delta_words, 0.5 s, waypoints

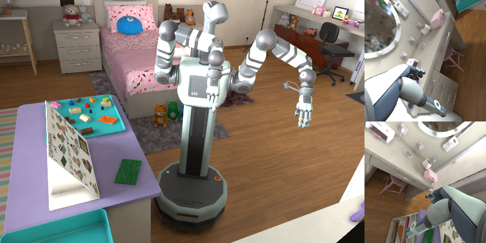R 173 581 1067, 0 100 0, -12 0 -99, 58, tips 13 -10 103, 13 84 105, 5 36 63, -9 33 56. L 577 648 1096, 0 100 0, 12 0 99, 81, tips 13 10 103, 18 -89 104, 3 -90 105, -11 -90 102. Base. Camera 1688, 3 53 85, 100 -6 0

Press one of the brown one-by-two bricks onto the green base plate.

R left 20 down 90 away 10 cw 8 close 28t500521487i500482486m500500500r500500499 L left 1 tipaway 0 B500500500
